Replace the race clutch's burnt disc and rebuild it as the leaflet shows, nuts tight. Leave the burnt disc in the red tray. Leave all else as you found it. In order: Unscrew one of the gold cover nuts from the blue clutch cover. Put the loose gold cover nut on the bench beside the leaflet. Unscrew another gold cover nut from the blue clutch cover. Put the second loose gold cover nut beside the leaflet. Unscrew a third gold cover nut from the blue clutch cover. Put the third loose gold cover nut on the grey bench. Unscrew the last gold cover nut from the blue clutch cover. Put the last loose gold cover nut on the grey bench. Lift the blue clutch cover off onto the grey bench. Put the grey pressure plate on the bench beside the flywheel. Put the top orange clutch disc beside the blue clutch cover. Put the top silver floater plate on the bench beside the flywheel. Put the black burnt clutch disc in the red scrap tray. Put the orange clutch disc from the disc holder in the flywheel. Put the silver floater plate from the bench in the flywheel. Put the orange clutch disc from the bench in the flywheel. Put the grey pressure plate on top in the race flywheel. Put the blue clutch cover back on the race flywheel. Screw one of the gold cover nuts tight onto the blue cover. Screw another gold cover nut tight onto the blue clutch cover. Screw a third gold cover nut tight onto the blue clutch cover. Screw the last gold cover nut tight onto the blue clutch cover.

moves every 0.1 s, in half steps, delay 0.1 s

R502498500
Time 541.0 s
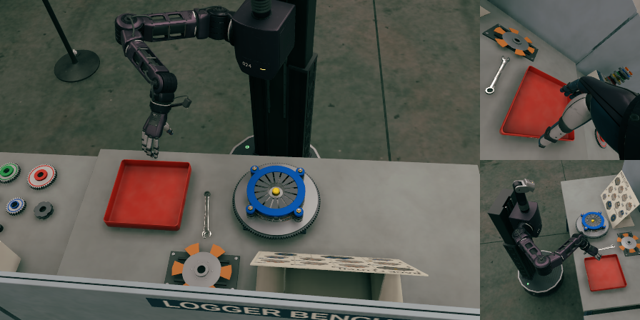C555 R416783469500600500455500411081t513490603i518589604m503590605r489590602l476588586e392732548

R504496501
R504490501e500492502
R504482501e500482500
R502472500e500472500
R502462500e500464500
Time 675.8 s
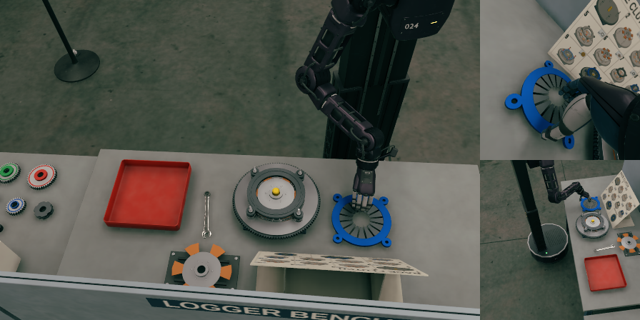C555 R575811432500600506486506401070t513498604i518580605m503581605r490581602l477581589e535753505

R491442527494512502500e480492527
R485456544489522504500e492498552
R484466558482528505500e506502577
R480470565482530505500e525504598
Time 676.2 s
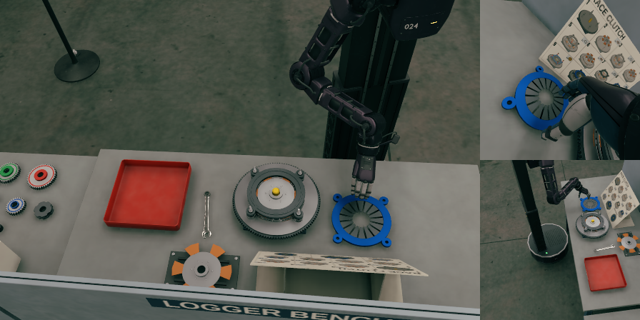C555 R572800438499600502477501403070t513498604i518580605m503581605r490581602l477581589e533752513

R479472568482530505500e545504613
R476476567483530506500e560498618
R473478559483530506500e562490611
R465482550481530507500
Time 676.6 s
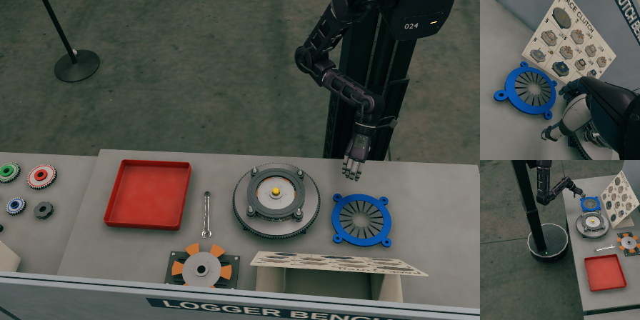C555 R568795449496600492461491408070t513498604i518580605m503581605r490581602l477581589e540753530

R444494526482532509500
R421506500483534511500
R404514479483536511500
R398518468483536511500e495506487
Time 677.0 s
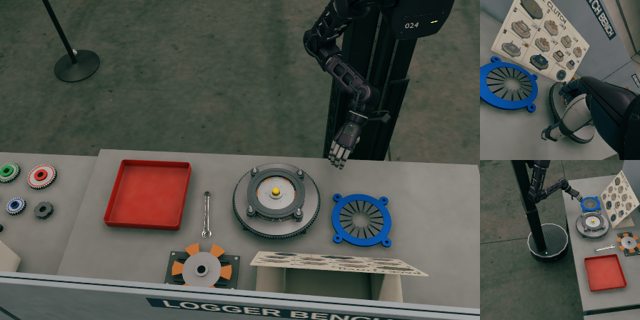C555 R558793454488598482444478420070t513498604i518580605m503581605r490581602l477581589e546750542

R397518465483534511500e493508475
R397518465483534511500e495512470
R396516463481534512500e499514464
R402516467483532511500
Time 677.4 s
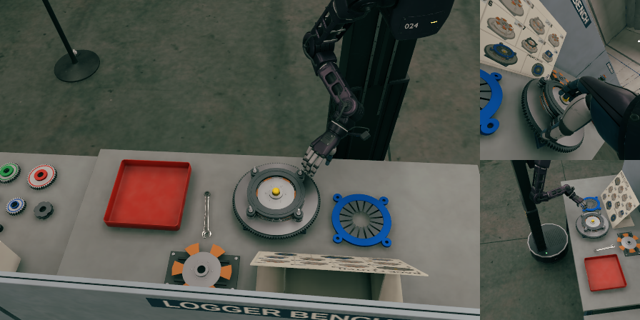C555 R534797447475593474428465441070t513498604i518580605m503581605r490581602l477581589e545752537

R433510476488522507500
hold
hold
hold
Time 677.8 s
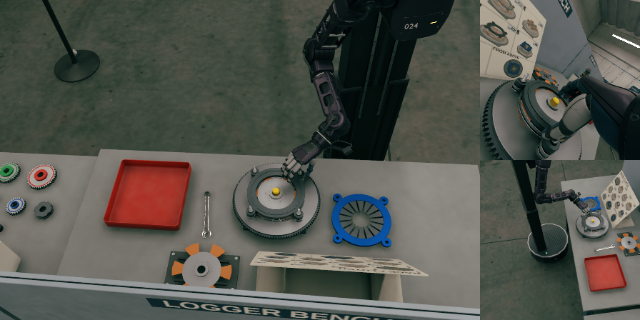C555 R523799444469591471422458453070t513498604i518580605m503581605r490581602l477581589e545753533

hold
hold
Ri500501500m500499500
Rt500498500i499503500m500488498r500494500l500499501
Rt500495500i497506500m501467485r500471493l502485503
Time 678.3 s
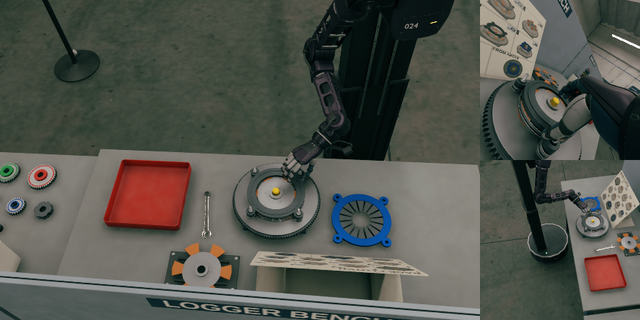C555 R523799444468590471422458453070t513498604i518581605m503580605r490581602l477581589e545753533

Rt500493499i495507499m501461469r501456474l505460495
Rt500493499m502470461r502462459l506452473
Rt500496499i498502499r501480462l503468460
hold
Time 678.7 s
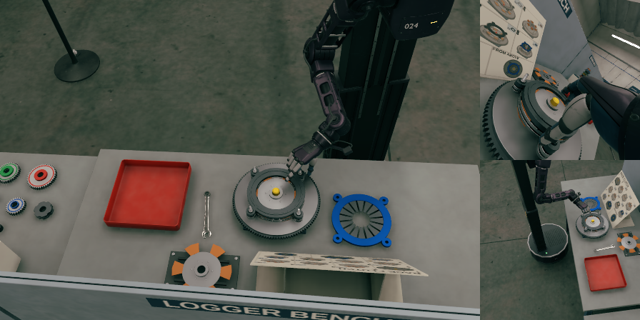C555 R523799444468590471422458453060t512490603i513587604m505538567r491534564l482532567e545753533

Rm500499496r501499492l500501484
Rr500501497l500501496
Rt500508501i499493498r500500498l501501497
Rt500511496i499488491r500500499
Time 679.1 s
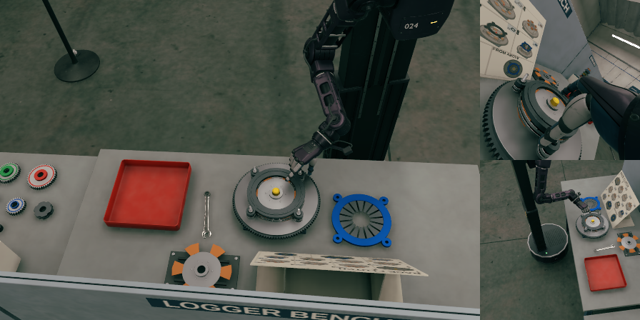C555 R523799444468590471422458453059t513490603i513586605m505537563r491534556l482532552e545753533

Rt500511495i500488490
Rt500512489i501490488
Rt500512489i501490493
Rt501512492i501489497
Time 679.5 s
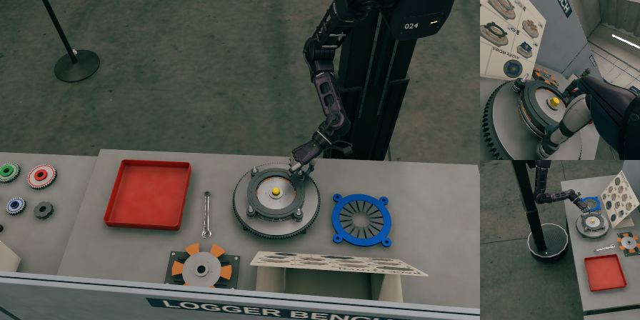C555 R523799444468590471422458453032t513508595i513568593m505537563r492534556l482533550e545753533

Rt501510496i501491499
hold
hold
hold
